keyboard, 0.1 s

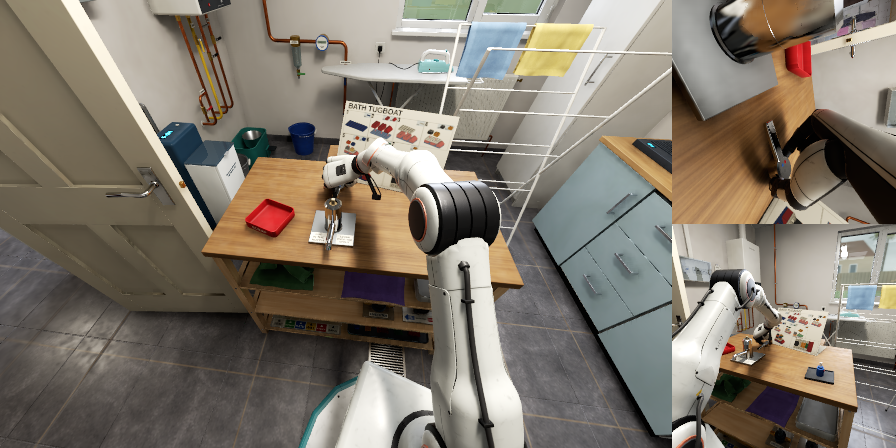R 15 622 772, 7 76 64, -99 11 -3, 21, tips 21 37 176, 22 95 178, 9 64 88, -14 61 79, -31 60 72. Base. Camera 647, 0 74 67, 100 0 0

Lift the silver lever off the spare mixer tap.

> x16
